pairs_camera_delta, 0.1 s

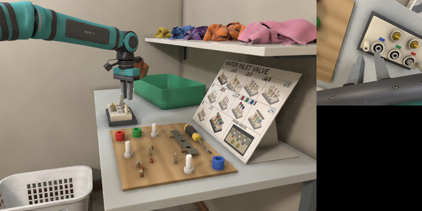R -131 -38 1039, 0 96 28, -79 -17 58, 21. Camera 376, -1 -96 -28

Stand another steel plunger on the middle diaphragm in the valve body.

position x=+24 y=+26 z=-70 rotation rx=-0.1 ry=+9.7 rz=+2.4
